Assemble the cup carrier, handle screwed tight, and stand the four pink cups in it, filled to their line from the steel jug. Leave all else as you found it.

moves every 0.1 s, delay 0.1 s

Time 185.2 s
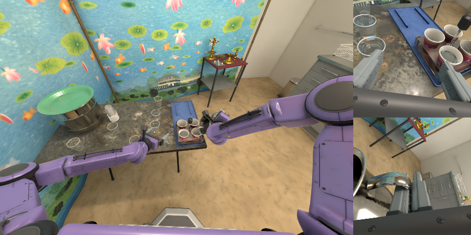C545 R563617376538525589539408509008e579534295 L475641357538542582590500457094e379596279 E502547

R498497498
R498497498500500499500
R498497499500500498500
hold
R499497499
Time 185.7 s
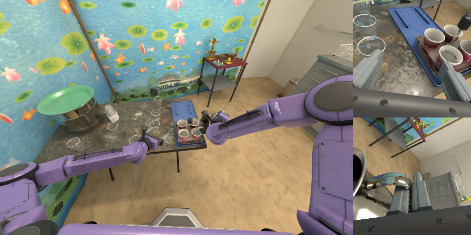C545 R563616375538525589538408509008e578534295 L475641357538542582590500457094e379596279 E502547

R499497499500500499500
R498497499
R498497499500500499500
hold
R498497499500500499500
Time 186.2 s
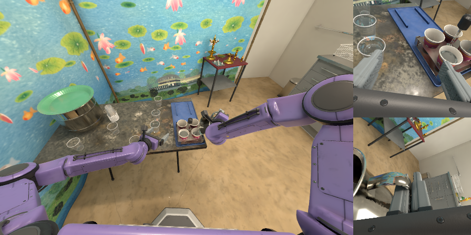C545 R562616376539524589536407509008e577534295 L474641357538542582590500457094e379596279 E502547

R499497499500500498500
R499497499
R499497499
R498497499500500499500
hold
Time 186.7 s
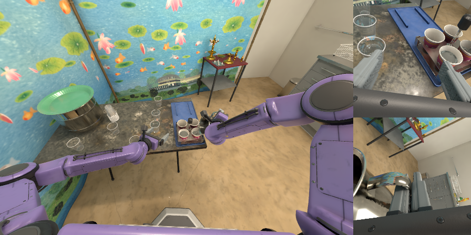C545 R562616376539523589535407509008e576534295 L475641357538542582590500457094e379596279 E502547

R498498499500500499500
R499498499500500499500
hold
R503500499500500502500
R508504499500500506500
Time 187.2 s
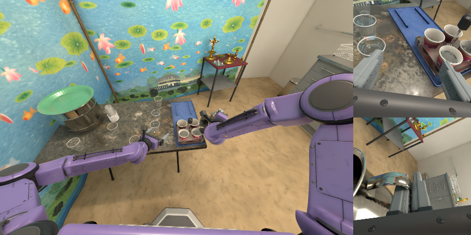C545 R561615376539523589534406509008e576533295 L475641357538542582590500457094e379596279 E502547

R511507499500500509500
R512508499500500509500
R509505499500500506500
hold
R500500499
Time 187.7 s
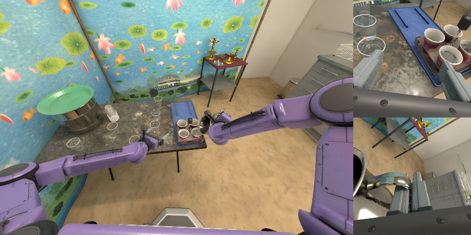C545 R565618376537527589544410509008e582535294 L474640357539542582590500457094e379596279 E502547

hold
hold
hold
hold
hold
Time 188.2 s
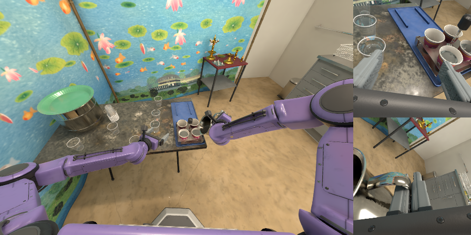C545 R565619376536527589544411509008e582536294 L475641357538542582590500457094e379596279 E502547

hold
hold
hold
hold
hold
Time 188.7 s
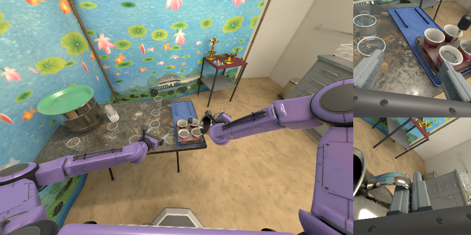C545 R566619376536527589544411509008e582536294 L475641357539542582590500457094e379596279 E502547

hold
hold
hold
hold
hold
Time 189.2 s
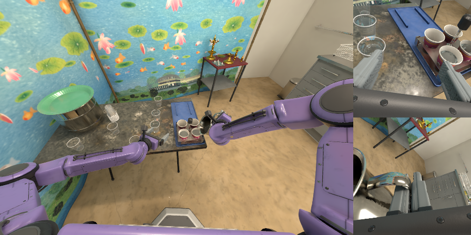C545 R566619376536527589544411509008e582536294 L475640357539542582590500457094e379596279 E502547

hold
hold
hold
hold
hold
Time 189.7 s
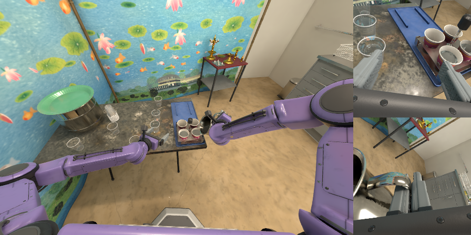C545 R565619376536527589544411509008e582536294 L475640357539542582590500457094e379596279 E502547

hold
hold
hold
hold
hold
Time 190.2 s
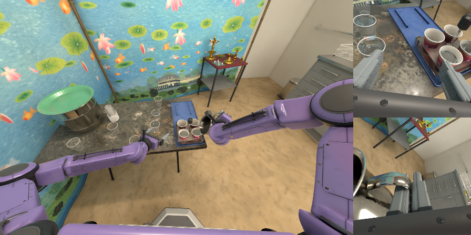C545 R565619376536527589544411509008e582536294 L475640357538542582590500457094e379596279 E502547

hold
hold
hold
hold
hold
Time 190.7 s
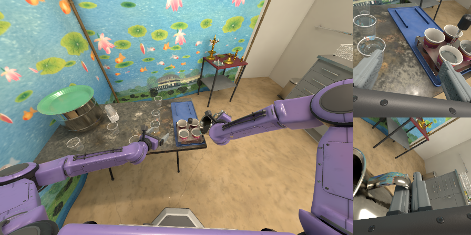C545 R565619376536527589544411509008e582536294 L475641357538542582590500457094e379596279 E502547

hold
hold
hold
hold
hold
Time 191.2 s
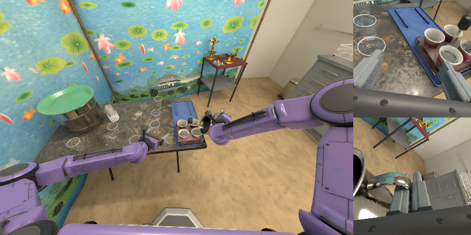C545 R565619376536527589544411509008e582536294 L475640357538542582590500457094e379596279 E502547

hold
hold
hold
hold
hold
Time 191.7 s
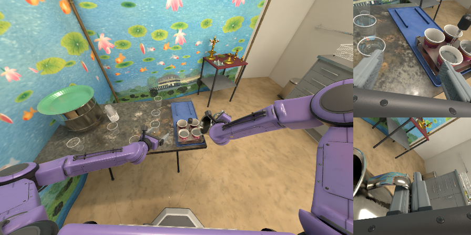C545 R565619376536527589544411509008e582536294 L475640357538542582590500457094e379596279 E502547

hold
hold
hold
hold
hold
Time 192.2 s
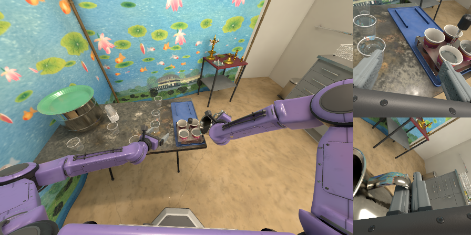C545 R565619376536527589544411509008e582536294 L475640357538542582590500457094e379596279 E502547

hold
hold
hold
hold
hold
